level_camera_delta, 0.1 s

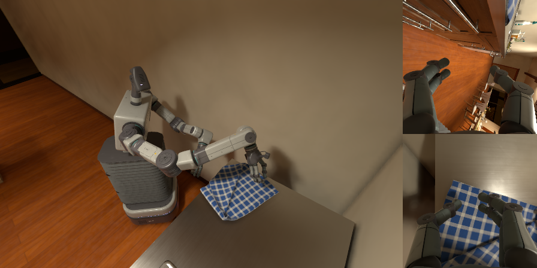R 253 751 564, 34 82 -47, -65 -16 -75, 30, tips 0 -24 145, 12 23 147, -12 23 146. L -88 862 701, -31 50 -81, -18 -87 -47, 74, tips 0 46 146, 12 -45 147, -12 -45 147. Camera 1747, -4 63 77, 100 6 0

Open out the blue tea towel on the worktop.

R534515478500500499501t500500500i500500500m500500500 L500500500500500500501t500500500i500500500m500500500
